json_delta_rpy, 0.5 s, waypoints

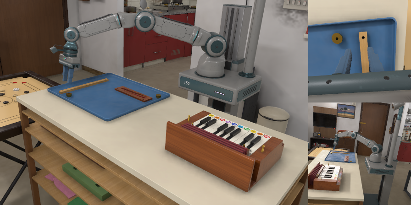R 653 -455 71, 20 -1 -98, 0 -100 1, 32. Base. Camera 1388 765 551, -69 -60 -39, -67 74 4

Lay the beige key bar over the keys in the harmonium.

{"arm": {"position": {"x": 1.4, "y": -8.1, "z": -1.8}, "rotation": {"roll": -0.3, "pitch": -0.5, "yaw": 0.0}}}
